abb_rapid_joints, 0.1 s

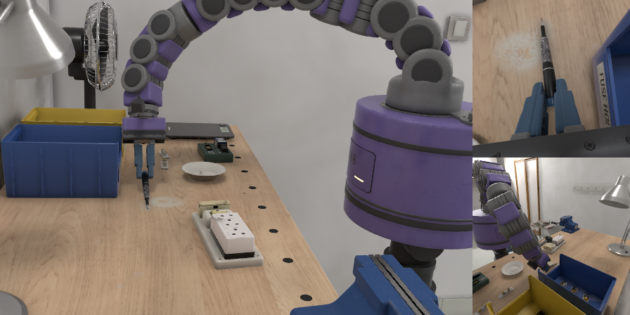R joints 29 25 -8 12 34 23 55, 635 -66 43, -4 49 -87, 100 7 -1, 14. Torso joints 200. Base. Camera 617 1091 443, -15 -94 -29, -99 14 6
MoveAbsJ [29.1,25.5,-7.9,12.0,33.9,23.1,55.4], vmax, fine, tool0;
g_MoveTo 14.2;
Set_torso [200.4];
Set_base [0.0,0.0,0.0];

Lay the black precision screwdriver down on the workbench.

MoveAbsJ [29.2,26.3,-7.7,11.7,33.3,22.6,54.8], vmax, fine, tool0;
g_MoveTo 13.6;
Set_base [0.0,-0.2,0.0];
